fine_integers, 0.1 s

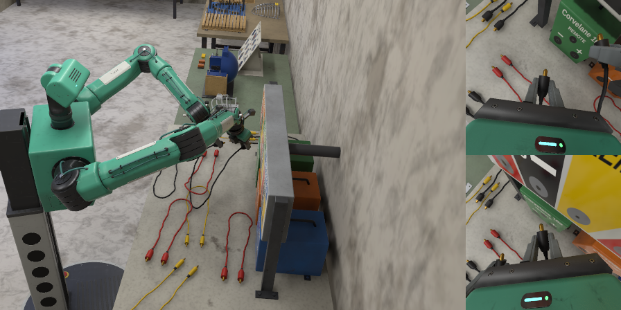R 765 40 212, 45 22 -86, 48 -88 3, 22. L 667 117 184, 49 10 -86, 22 -98 1, 21. Base. Camera 176 -1454 1287, 28 77 -58, 95 -29 7
76542,3952,21235,-28423,-7360,-7808,2153,66742,11737,18386,-29705,-3273,-8012,2146,0,0,0

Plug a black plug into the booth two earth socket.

75015,1249,24286,-29311,-5062,-7981,0,68016,10520,16033,-30039,-1618,-8191,0,3,0,0
